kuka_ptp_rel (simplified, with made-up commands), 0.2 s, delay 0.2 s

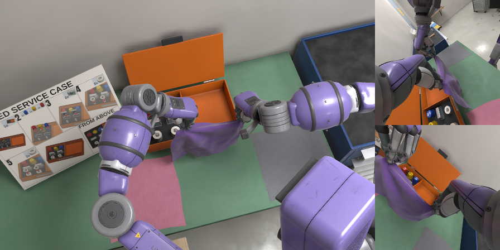R joints 125 37 -102 118 64 -76 84, 486 -62 236, 2 0 -100, 100 4 2, 0, tips 14 39 125, 24 48 125, 6 49 126, -10 43 56. L joints 119 38 -96 75 132 -75 -64, 516 108 264, 0 -2 -100, 13 99 -2, 0, tips 15 -40 126, 21 -52 126, 3 -49 127, -13 -47 122. Torso joints 493. Base. Camera 69 255 1300, 39 -13 -91, -38 -93 -3

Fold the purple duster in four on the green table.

R: PTP_REL {A1 -0.64, A2 0.21, A3 -0.26, A4 1.69, A5 -0.34, A6 -0.75, A7 1.63}
L: PTP_REL {A1 -0.46, A2 1.76, A3 -0.08, A4 3.85, A5 -0.84, A6 1.76, A7 1.35}
